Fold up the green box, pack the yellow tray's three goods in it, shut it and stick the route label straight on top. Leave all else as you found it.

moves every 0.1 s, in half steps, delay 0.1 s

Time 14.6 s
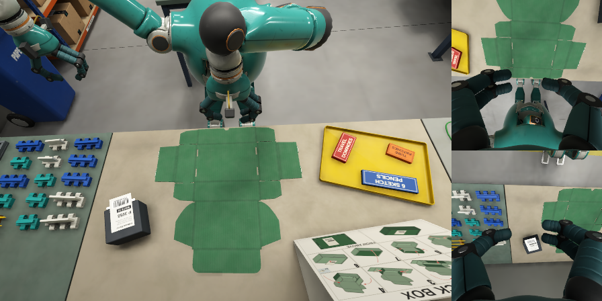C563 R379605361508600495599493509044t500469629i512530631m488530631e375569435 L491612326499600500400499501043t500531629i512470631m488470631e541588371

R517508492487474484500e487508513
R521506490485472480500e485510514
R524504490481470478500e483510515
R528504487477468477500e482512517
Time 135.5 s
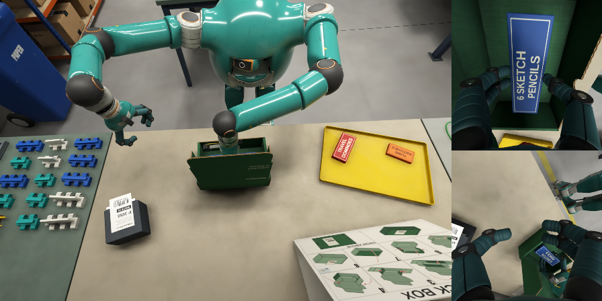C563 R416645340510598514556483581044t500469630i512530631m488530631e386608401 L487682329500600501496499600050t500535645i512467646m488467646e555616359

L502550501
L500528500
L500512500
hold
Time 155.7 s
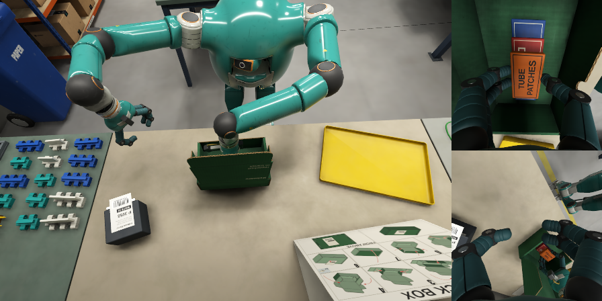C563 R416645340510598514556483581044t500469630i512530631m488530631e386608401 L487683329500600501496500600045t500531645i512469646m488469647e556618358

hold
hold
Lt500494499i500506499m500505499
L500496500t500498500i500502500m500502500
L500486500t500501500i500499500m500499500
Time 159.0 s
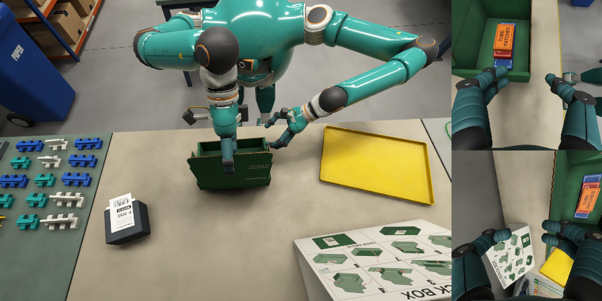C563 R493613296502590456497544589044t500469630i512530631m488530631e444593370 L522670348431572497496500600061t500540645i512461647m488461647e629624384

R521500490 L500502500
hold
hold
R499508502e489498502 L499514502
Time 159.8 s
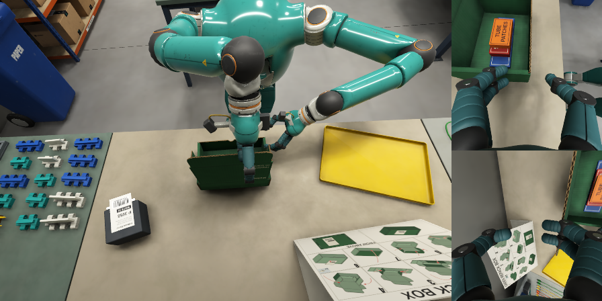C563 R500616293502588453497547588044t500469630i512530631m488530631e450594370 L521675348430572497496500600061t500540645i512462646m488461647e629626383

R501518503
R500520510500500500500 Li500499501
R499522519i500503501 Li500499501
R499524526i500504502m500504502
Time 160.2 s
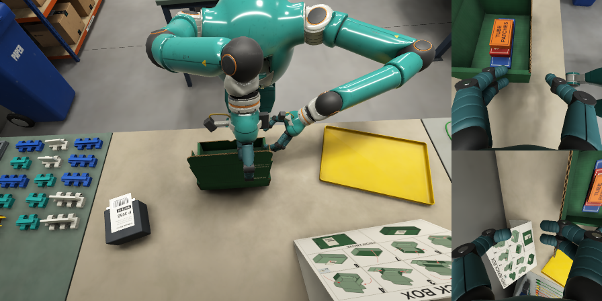C563 R500617295502588453497547588041t500469630i512527629m488527629e448594370 L521676348430571496496502600061t500540645i512462646m488461647e629627383

R499526526i500505503m500505503
R498528525i500506503m500506503 Li500499502
R499530523i500507503m500507503
R499534523i500508504m500507504 Li500499502
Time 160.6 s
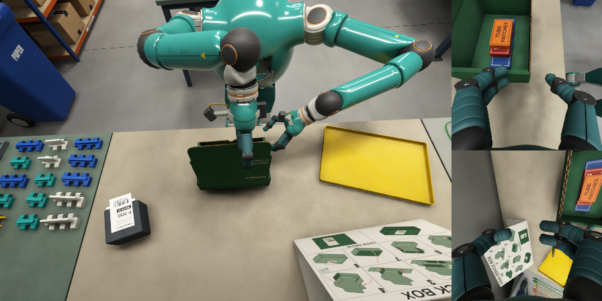C563 R500618303503589454496546589040t500469630i512526629m488526629e442594370 L521676348430571495496502600061t500540645i512461646m488461647e629627384

R499536523i500508504m500508504
R498540521i500508504m500508504
R499540519i500508504e472508503 Li500499501
R498538518
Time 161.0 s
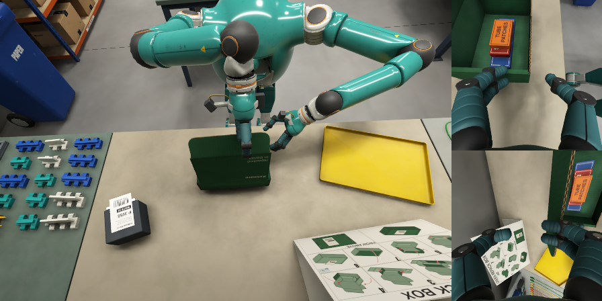C563 R499620310503589455496545589044t500469630i512530631m488530631e437595371 L521676348430571495496502600062t500540645i512461647m488461647e629627384

R498526521i500503501
R500522522i500501500m500500501 Li500497501
R500520522i500499500m500499500
R500522522i500498500m500498500
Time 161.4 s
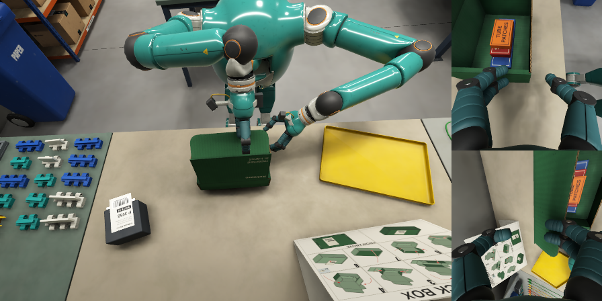C563 R499625315502589454496546589049t500469630i512535633m488535633e433596371 L521676348430571495496502600061t500540645i512462646m488461647e629627384

R498524521i500498499m500497499 Li500497501
R498528518i500498499m500497499
R500530514i500498499 Li500496501
R498532513i500498499m500498499
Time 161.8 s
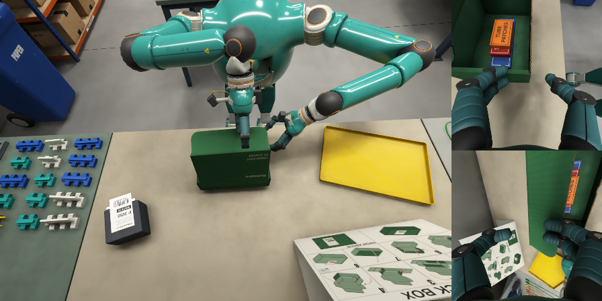C563 R499629320502588453497547588046t500469630i512532632m488532632e430597372 L521676348430571495496502600061t500540645i512462646m488461647e629627384

R499534512502500501500
R498534506513500502500
R500532500526500501500
R499530497531500501500
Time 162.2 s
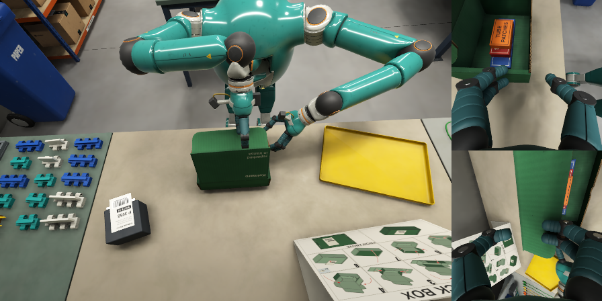C563 R499635323502590457496543590044t500469629i512530630m488530630e429599371 L521676348430571495496502600061t500540645i512462646m488461647e629627384

R500536500531500501500
R499552509528500502500e512520489 Li500496502
R498564518521500502500 Li500495502
R499556519i500501501
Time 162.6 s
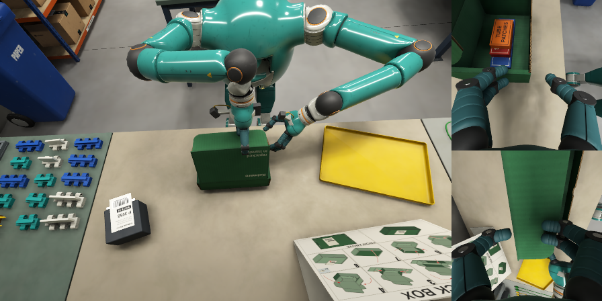C563 R499642325501597477496523597043t500469630i512529630m488529630e432603369 L521676348430571495496502600061t500540645i512462646m488461647e629627384

R500542514497500501500m500501502 Li500495501
R498534513491500499500
R498530511491500499500i500501502m500502502
R498520506i500501501 Li500495501
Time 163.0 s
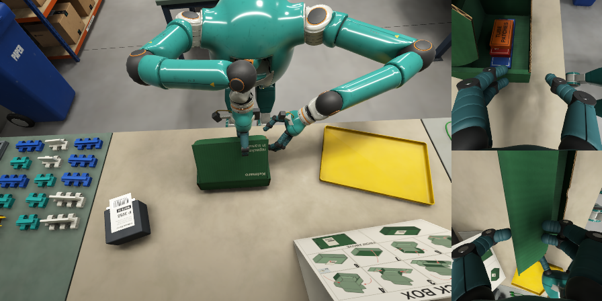C563 R499651329501598478496522597044t500468629i512530630m488530630e429607368 L521676348430571495496502600061t500540645i512462647m488461647e629627384

Rt500501500i500501501
hold
Li500494501
R499506497499500502500m500499500
R499514502494500501500
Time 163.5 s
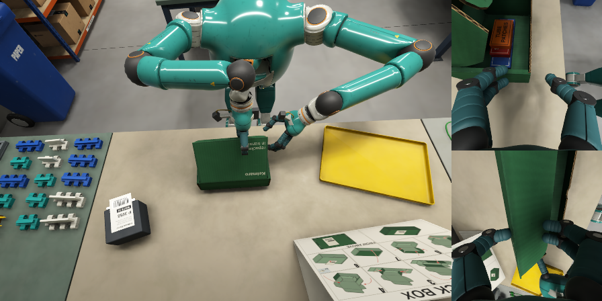C563 R499653330501597476496524597045t500469629i512531631m488531631e428607368 L521676348430571495496502600061t500540645i512461647m488461647e629627384

R498520506491500499500
R499524509488502499500m500499499
R498526511486502500500i500499500
R497536515481500499500
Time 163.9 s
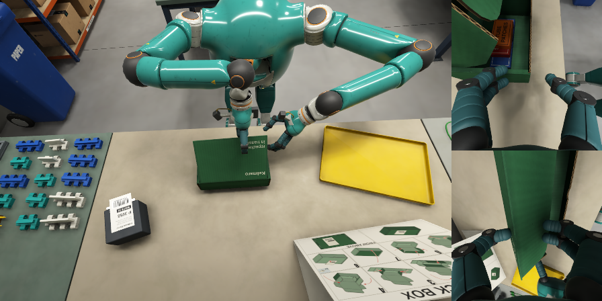C563 R499655332501595470496530595045t500469629i512531631m488531631e426608369 L521676348430571495496502600061t500540645i512461647m488461647e629627384

R497548519474500499500m500498500e481510504
R497554522469500499500 Li500494500
R498554521468500498500m500498500
R499552516471500500500
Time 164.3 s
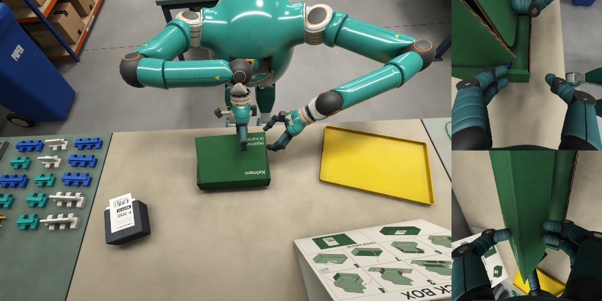C563 R498663336502588453496547588046t500468629i512531631m488531631e423610369 L521676348430571496496502600062t500540645i512461647m488461647e629626384

R499546516477500499500t500502500i500498499m500497499
R498530528487500498500t500503500i500499500m500499500
R496516541t500505499 Li500494502
R498518539504500501500t500506498m500498499 L503502499
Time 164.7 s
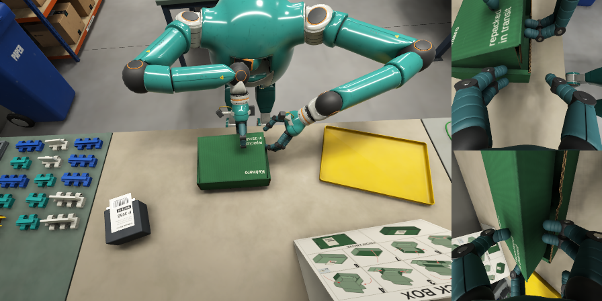C563 R498671340503579438497562579047t500467630i512531631m488531631e423615368 L521676348430571496496502600061t500540645i512461646m488461647e629626384

R499530531512500501500i500498499 L507492500
R499538519513500502500t500499500i500499499m500499500 L524482500
R499538512512500501500 L544472499i500499500
R500530507507500500500 L553468497i500504499
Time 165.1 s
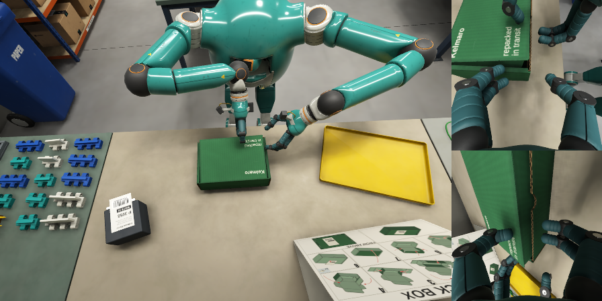C563 R498677347502582443497557582042t500471629i512530631m488530630e423617368 L524674348430572497496500600064t500540645i512456648m488461647e630625385

R502520504t500499501 L550468490i500505499
R501518503 L549468485
R501516503 L546470485
L529480493
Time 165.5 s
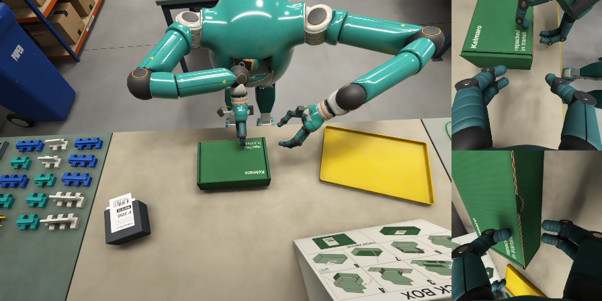C563 R498682349503584445497555584044t500468630i512530630m488529631e424621367 L535667346430572497496500600062t500540645i512460647m488461647e635622393

R500506500 Li500501500
Rt500502500
hold
Rt500503500
hold
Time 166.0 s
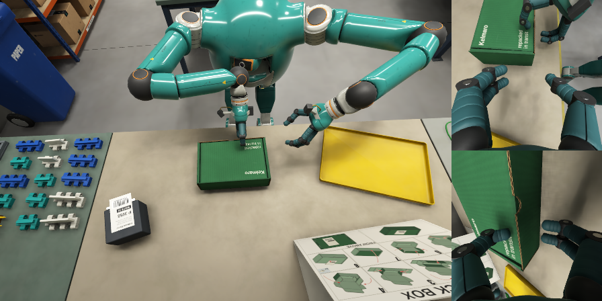C563 R498682349503583445497555583045t500467629i512530630m488529631e424621367 L538664346430572497496500600062t500540645i512461647m488461647e637620395

R497484498503502499500 L500498493497504498500t500502500i500498500m500498500
R490448491503504499500t500504501 L498492482491514496500
R474424475505512496500t500501500 L496488473487520494500m500498500
R452432460510522492500 L495488472487522494500
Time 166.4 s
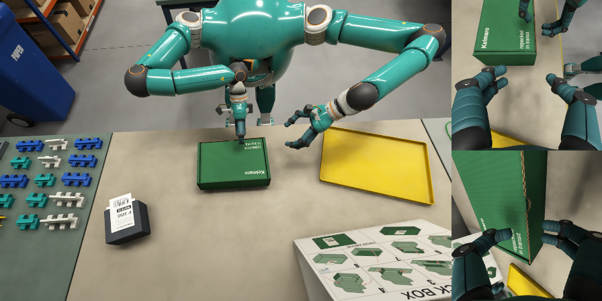C563 R496675347502584446499554584042t500470630i512530630m488529631e422618368 L538663343432573499503504600064t500541645i512459647m488460647e636621393

R440444450512528489500t500499500e443468534 L495488472487522494500
R436450445512530489500t500499500 L495488472487522494500e477498470
R436450445512530489500 L497486472486522493500
R435450446512530489500 L497488472486522493500
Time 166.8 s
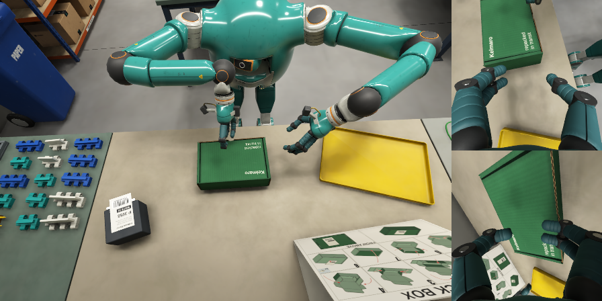C563 R483663337498589454521545587043t500469630i512530630m488529631e411611375 L537660337435576502520513597065t500542645i512459647m488460647e631622387

R451458458508524491500 L497488479489518495500
R477482480 L498496492
L499500497
hold
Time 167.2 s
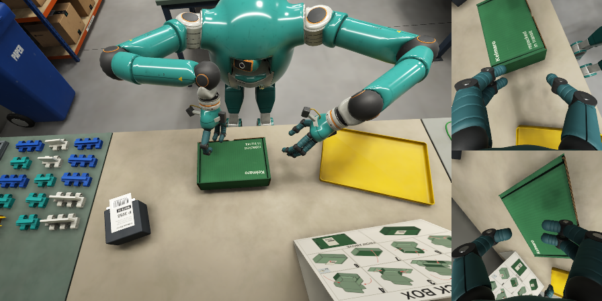C563 R475656330497591460535539585043t500469630i512530630m488529631e406609379 L537659334438578504530519594065t500542645i512459647m488460647e627622382

hold
hold
hold
R500502500
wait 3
Rt500498502i500502502m500502502
Rt500490509i500511510m500512510
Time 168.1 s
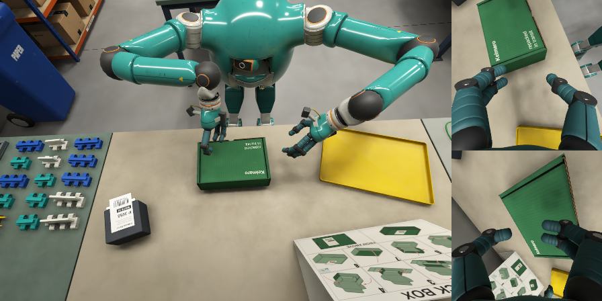C563 R475656330497591459535539585043t500469630i512530630m488530631e406609379 L537659334438578504530519594065t500542645i512459647m488460647e627622382

Rt500478515i500527516m500527515
Rt500465514i500533514m500533514
Rt500471508i500528507m500527507
Rt500481501
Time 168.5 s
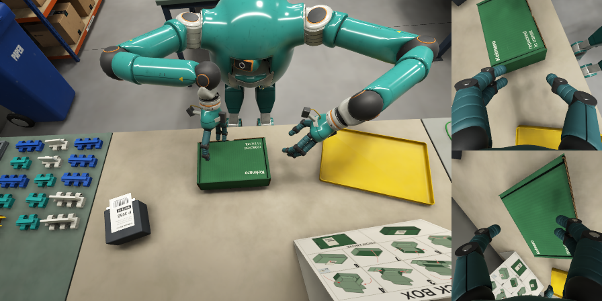C563 R475656330497591459535539585103t500440647i512560647m488561647e406609379 L537659334438578504530519594065t500542645i512459647m488460647e627622382

Rt500490498i500510499m500509499
Ri500505499
Rm500504499
hold
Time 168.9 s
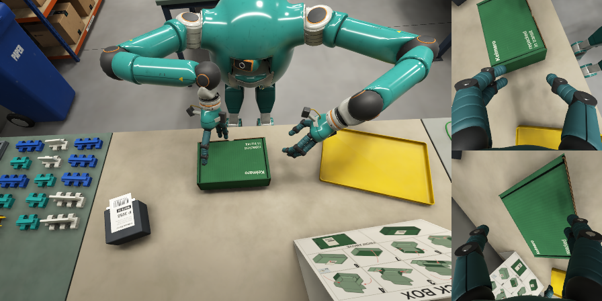C563 R475656330497591459535539585126t500426645i512573647m488573647e406609379 L537659334438578504530519594065t500542645i512459647m488460647e627622382

R498500499501508496500t500511500i500492500m500492500 L501498498496508499500
R497498498501520491500t500513500i500488500m500488500 L502496497489520495500
R494498498502528487500t500512500i500489500m500489500 L502496497485528490500
R492498497503530485500t500508500i500490500m500490500 L502496497482532488500
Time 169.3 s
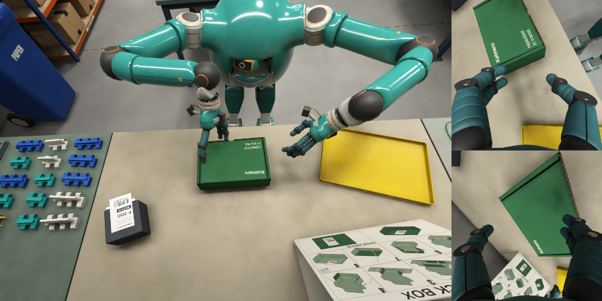C563 R474656330497592460545537582110t500436646i512564647m488564647e406610379 L537658333441580506539523589065t500542645i512459647m488460647e626622381

R492498497503530485500t500506500i500489500m500489500e494496506 L503496495482532488500
R492496497501530484500t500505500i500489500m500489500 L503496495483532489500
R492496497500530486500t500505500i500489500m500490500 L502496497483532489500
R491500499503532485500t500506500i500489500m500489500 L502496497483532489500
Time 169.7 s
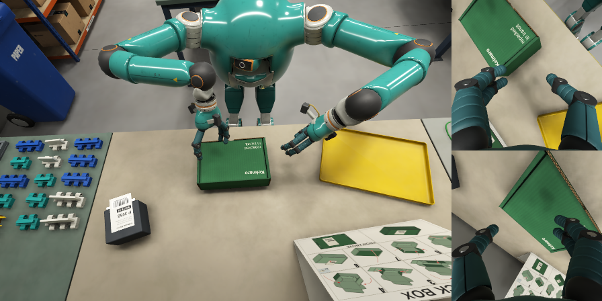C563 R473656329499592462566529569090t500444646i512551647m488551647e404609380 L538657332449586508561529574065t500542645i512459647m488460647e623621378

R492496497503532485500t500507500i500489500m500489500 L503494495482532490500
R492496497500530486500t500508500i500489500m500489500 L503494495482532490500
R494498498500530486500t500509500i500488500m500489500 L502496497483532489500
R494498498501530484500t500509500i500488500m500488500 L503496495483532489500e485490490
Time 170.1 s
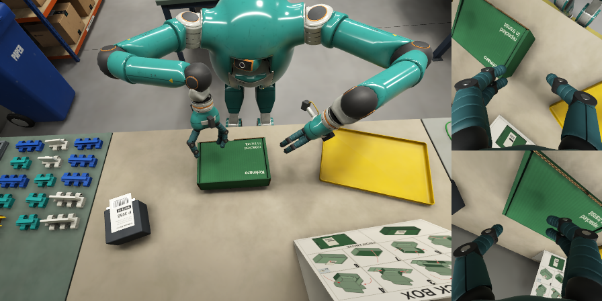C563 R471655329501593463583520552069t500452646i512539647m488539647e403610381 L539656332458590507579532552065t500542645i512459647m488460647e619620375

R492496497503530485500t500508500i500488500m500488500 L505496496483532489500
R491496499503530485500t500511500i500489500m500488500 L506496494483532489500
R492498497503530485500t500512500i500494500m500494500 L506496494484532492500
R492498497501530484500t500512500i500496500m500495500 L507494493484532492500
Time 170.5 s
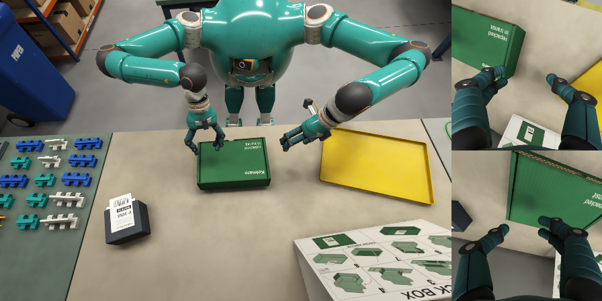C563 R469654328503593464594509532044t500464646i512525647m488525647e401610382 L540656330467594505591530527065t500542645i512459647m488460647e617619373

R492498497500530486500t500505499i500498499m500498499 L507496493485532490500
R492498497500530486500t500507498i500493498m500492498 L508496491485534490500
R491498496503530485500t500504500i500499500m500499500 L511498488485534490500
R491498496503530485500t500505499i500496499m500496499e491496510 L516498484488534489500e492490497
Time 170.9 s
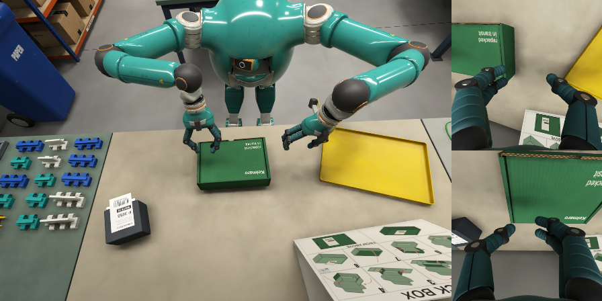C563 R468654327506593464600498509029t500474645i512520646m488520646e399611383 L542655329474597501597526500065t500542645i512459647m488460647e615618372

R491498496501530484500t500512497i500492498m500492498 L520498482491534492500
R491498496501530484500t500501500i500501500m500501500 L523498480494536491500
R490498493501530484500i500504501m500505501 L526500476492536490500
R488498492501530484500t500495502 L527500475492536490500
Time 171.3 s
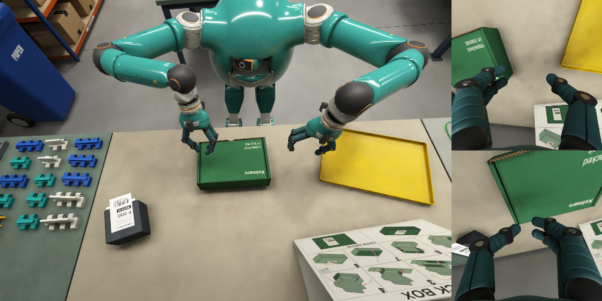C563 R466653327508593463598486486020t500480644i512517645m488517645e397611385 L547655324481598500595518473065t500542645i512459647m488460647e613617371

R486498488501530484500t500498501 L526500476494536491500
R482500483501530484500 L523498477494536491500
R475502473500528483500 L526498476493536493500
R464506461496526481500 L526500476491536492500
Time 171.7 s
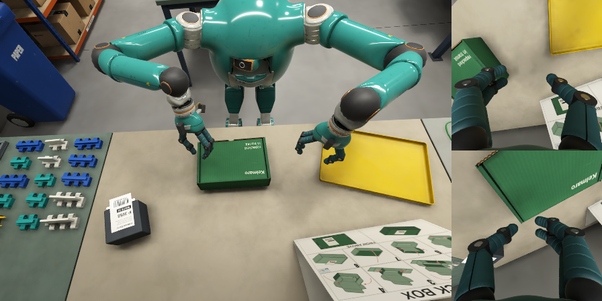C563 R462653323511592462590474465028t500477645i512521646m488522646e395612387 L553654319488599500585510448065t500542645i512459647m488460647e611617370

R455508448496526478500 L526500476492536490500
R452508443496524478500 L523498477494536491500
R450508442496524478500 L524498475494536491500
R452508443496526478500e489510509 L526500476492536490500e501492503
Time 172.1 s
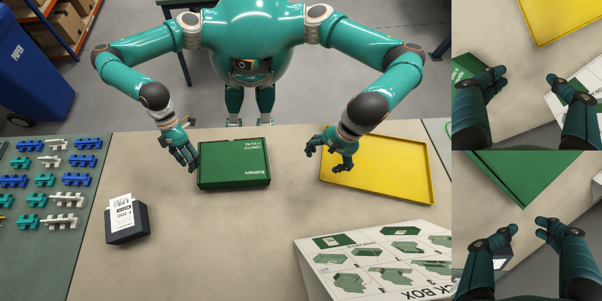C563 R453655312518588457576459450028t500477645i512521646m488522646e391616390 L558654314493600497568502426065t500542645i512459647m488460647e610617369

R453508441496526478500e493508507 L527500477492536490500
R453508441496526478500 L527498477493536493500
R452510443496526478500 L526500476493536493500
R452508443496526478500 L526498476492536490500
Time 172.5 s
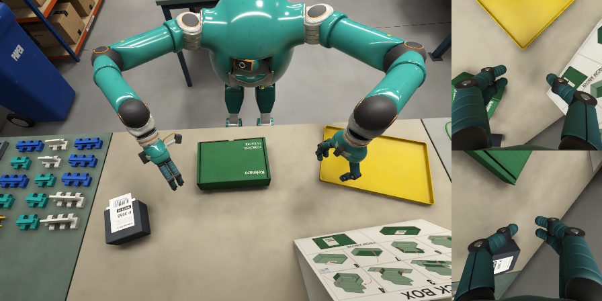C563 R442657299524583450557447438028t500477645i512521646m488522646e390618392 L564654309498600492545494411065t500542645i512459647m488460647e610616369

R452508443496524478500 L525500478494536491500
R454508443493524478500 L525500478494536491500
R464506457494520484500 L520500482494528494500
R483504479498510492500
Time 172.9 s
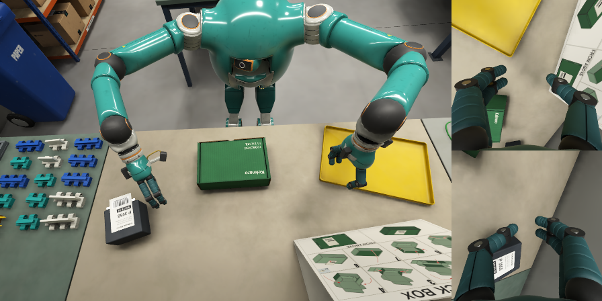C563 R432658287527577443535437431028t500477645i512521646m488522646e390622390 L570654304502599487520487403065t500542645i512459647m488460647e610616370

R496500495 L503500499498504499500
L500500500
hold
hold
hold
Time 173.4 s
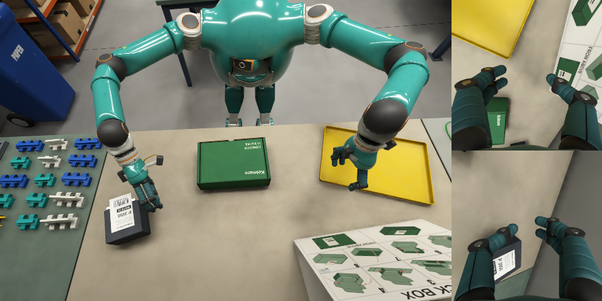C563 R431658285528577442532436431028t500477645i512521646m488522646e390624390 L570654303502599486516486402065t500542645i512459647m488460647e611616370

B498496497
B494489492
B489481487
B485475483
B482470480
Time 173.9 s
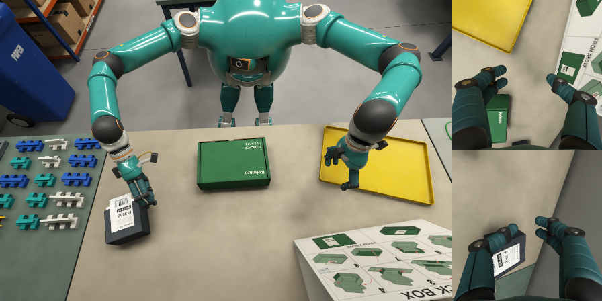C563 R423658289526577441531436430028t500477645i512521646m488522646e385623395 L563654304502599486514486402065t500542645i512459647m488460647e605616370

B481468478
B481469478
B483471480
B486476484
